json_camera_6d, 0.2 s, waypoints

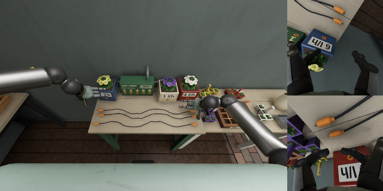R 379 86 831, 8 21 97, -97 -22 12, 28, tips 0 -24 129, 23 103 129, 0 22 130, -23 102 129. L -342 8 736, -5 22 97, -95 30 -11, 85, tips 0 56 146, 23 -101 131, 0 -47 146, -23 -98 133. Base. Head 0 54. Camera 1609, 0 -58 -81
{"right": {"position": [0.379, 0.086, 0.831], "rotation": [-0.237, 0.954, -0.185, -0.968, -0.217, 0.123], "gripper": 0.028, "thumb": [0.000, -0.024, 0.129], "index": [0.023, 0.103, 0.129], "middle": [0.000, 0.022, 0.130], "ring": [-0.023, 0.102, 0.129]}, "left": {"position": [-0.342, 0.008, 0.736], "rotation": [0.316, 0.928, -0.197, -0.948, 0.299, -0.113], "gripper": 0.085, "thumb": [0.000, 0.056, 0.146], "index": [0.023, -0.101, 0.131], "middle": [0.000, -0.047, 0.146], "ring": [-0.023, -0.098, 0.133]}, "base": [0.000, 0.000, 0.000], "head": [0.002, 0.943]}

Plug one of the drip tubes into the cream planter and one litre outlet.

{"right": {"position": [0.377, 0.100, 0.821], "rotation": [-0.346, 0.923, -0.167, -0.931, -0.316, 0.185], "gripper": 0.028, "thumb": [0.000, -0.024, 0.130], "index": [0.023, 0.102, 0.129], "middle": [0.000, 0.022, 0.130], "ring": [-0.023, 0.102, 0.129]}, "left": {"position": [-0.342, 0.028, 0.739], "rotation": [0.416, 0.890, -0.184, -0.906, 0.388, -0.171], "gripper": 0.068, "thumb": [0.000, 0.048, 0.146], "index": [0.023, -0.103, 0.129], "middle": [0.000, -0.036, 0.135], "ring": [-0.023, -0.102, 0.129]}, "base": [0.000, 0.000, -0.001], "head": [0.000, 0.943]}
